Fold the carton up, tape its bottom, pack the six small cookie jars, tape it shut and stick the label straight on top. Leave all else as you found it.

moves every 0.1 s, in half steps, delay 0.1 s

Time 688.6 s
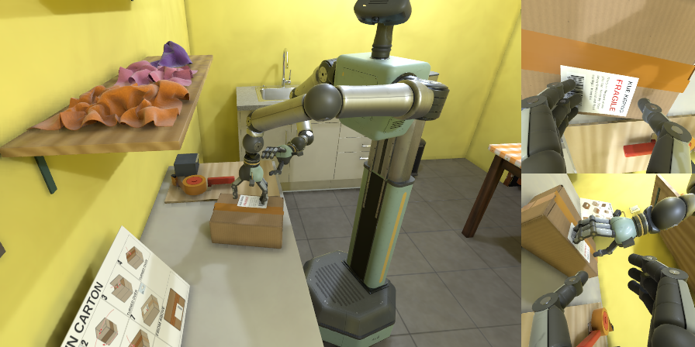C531 R502651526442503418480403511060t500461645i523538646m500538647r477538647e544611649 L482667489492600500400492501085t500555645i523445646m500453647r477446646e536560444

L503510499i500497500m500490500r500498500
L479510502i500498500m500490499r500499500
L461510504i500501500r500501500
L452510506i500504500r500503500
L449508507i500507501m500502501r500506501
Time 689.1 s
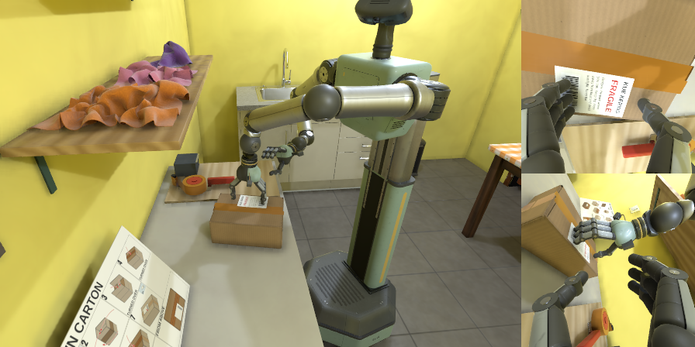C531 R502651526442503419480403511060t500461645i523538646m500538647r477538647e544611649 L478667489493600501400493502097t500554645i523438646m500439646r477440646e536561446

L450506505i500509501m500504501r500508501
L450506505i500509501m500506501r500509501
L451508503i500510501m500508501r500509501
L451508503i500509501m500509501r500508501
L450508505i500509502m500510502r500508502
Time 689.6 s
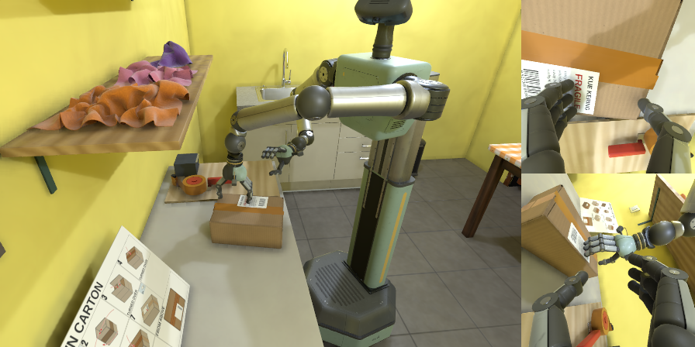C531 R502651526442503419480403511060t500461645i523538646m500538647r477538647e544612649 L466667490493600501400493502097t500555645i523443646m500440646r477444646e532564459

L459508504m500509502
L479506502i500507502m500509502
L494508500m500507501r500506501
Lr500505501
Lm500506500
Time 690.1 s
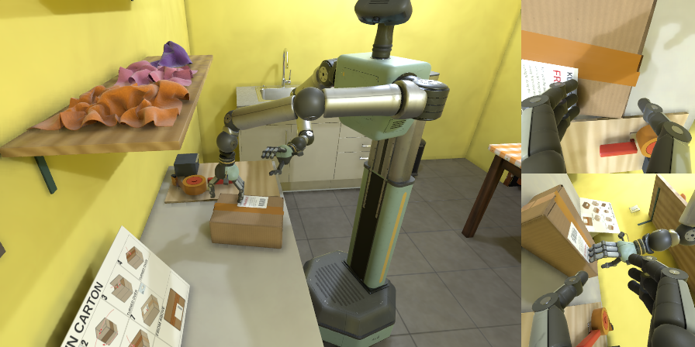C531 R502651526442503419480403511060t500461645i523538646m500538647r477538647e544612649 L459667491493600500400493501090t500555645i523448647m500447647r477449647e532568469

Li500504500r500503500
L499502497m500503500
L502470492501502504500i500504500m500498500
L509434480505502504500i500502500m500496500
L525424454513502500500i500497500m500495500r500498500
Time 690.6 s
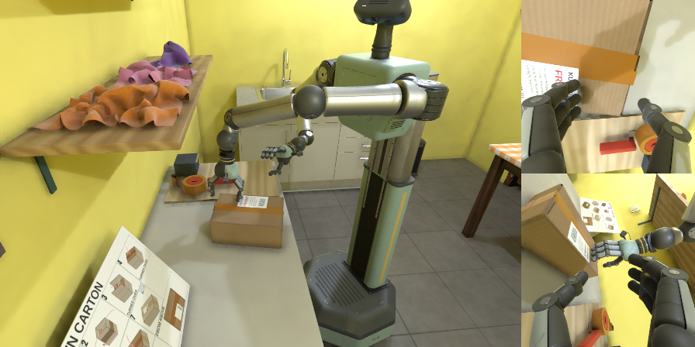C531 R502651526442503419480403511060t500461645i523538646m500538647r477538647e544612649 L459663490492600501400492502086t500555645i523451647m500451647r477451647e532566467

L541440431518504497500i500496500r500496500
L547456419521506494500
L546466414523508493500
L546470416523508493500
L548466417523506495500
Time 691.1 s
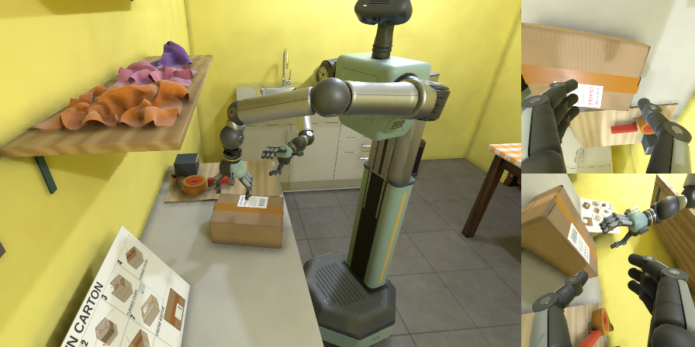C531 R502651526442503419480403511060t500461645i523538646m500538647r477538647e544611649 L468650473495598517400495505090t500555645i523448647m500447647r477448647e539554438

L547466419521506494500
L548468415521506492500
L548468415523506493500
L545470420521506494500
L528482452512504495500
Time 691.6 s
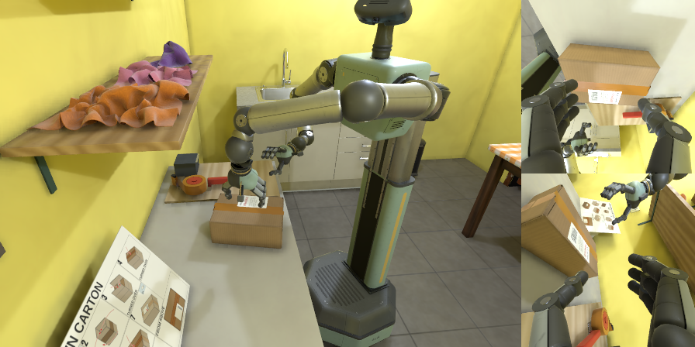C531 R502651526442503419480403511060t500461645i523538646m500538647r477538647e544611649 L482640449503592539401499511090t500555645i523448647m500447647r477447647e553551417

L511492485
hold
L501500503
hold
hold
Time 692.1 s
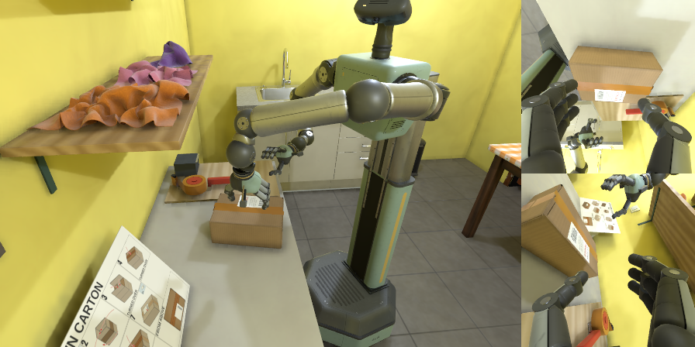C531 R502651526442503419480403511060t500461645i523538646m500538647r477538647e544611649 L484639445505591542401500512090t500555645i523448647m500447647r477447647e555550414

L505500497
hold
hold
hold
hold
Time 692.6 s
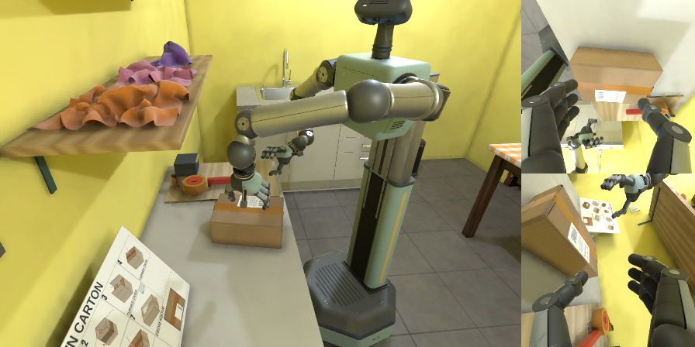C531 R502651526442503419480403511060t500461645i523538646m500538647r477538647e544611649 L484639445505591542401500512090t500555645i523448647m500447647r477447647e555550414

hold
hold
L503498499
hold
hold
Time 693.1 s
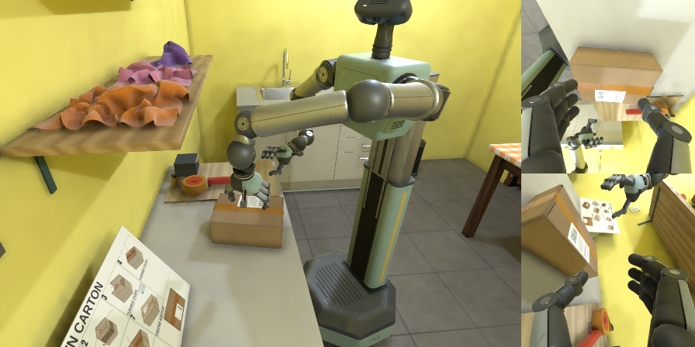C531 R502651526442503419480403511060t500461645i523538646m500538647r477538647e544611649 L484639445505591542401500512090t500555645i523448647m500447647r477447647e555550414

done
